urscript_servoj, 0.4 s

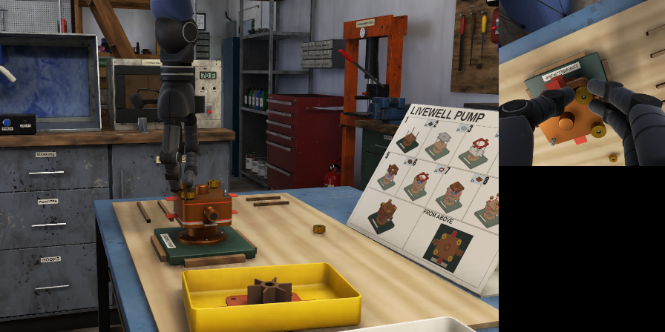R joints 115 14 -108 125 -67 13 146, 539 66 134, 0 0 -100, 58 81 0, 17, tips 0 -21 176, 15 16 177, -15 21 178. Torso joints 656. Base. Camera 152 -927 331, 47 87 -16, 88 -47 1
servoj([2.0072, 0.2365, -1.8780, 2.1797, -1.1712, 0.2351, 2.5482])
rq_move(227)
set_thumb([0.000, -0.021, 0.176])
set_index([0.015, 0.016, 0.177])
set_middle([-0.015, 0.021, 0.178])
set_torso([0.656])
set_base([0.000, 0.000, 0.0000])

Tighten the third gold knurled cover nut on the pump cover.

servoj([2.0464, 0.2276, -1.9208, 2.1865, -1.1199, 0.2370, 1.7704])
rq_move(213)
set_thumb([0.000, -0.025, 0.176])
set_index([0.015, 0.023, 0.178])
set_middle([-0.015, 0.025, 0.178])
set_base([0.000, 0.000, -0.0001])
